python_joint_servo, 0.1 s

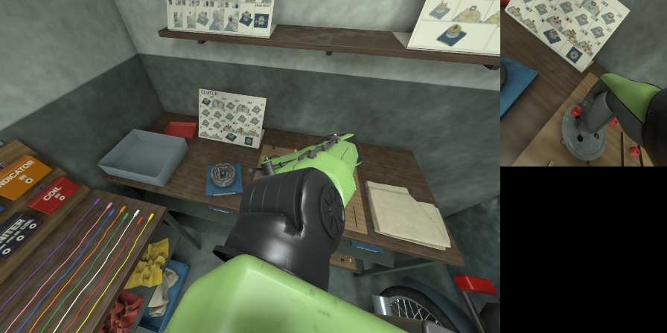R joints -43 61 90 -47 116, 236 -599 43, 8 -8 -99, 32 -94 10, 17, tips 15 24 124, 15 69 125, 6 44 74, -10 40 66. Torso joints 879. Base. Head -66 52. Camera 80 -69 777, 25 -56 -79, -91 -41 0
arm.servo_j([-0.758, 1.058, 1.579, -0.821, 2.019])
arm.gripper.move(0.017)
arm.move_thumb(0.015, 0.024, 0.124)
arm.move_index(0.015, 0.069, 0.125)
arm.move_middle(0.006, 0.044, 0.074)
arm.move_ring(-0.010, 0.040, 0.066)
torso.move(0.879)
base.move(0.000, 0.000, 0.000)
head.move(-1.153, 0.909)

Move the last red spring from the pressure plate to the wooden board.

arm.servo_j([-0.779, 1.080, 1.576, -0.783, 2.009])
arm.gripper.move(0.014)
arm.move_thumb(0.015, 0.027, 0.124)
arm.move_index(0.015, 0.066, 0.125)
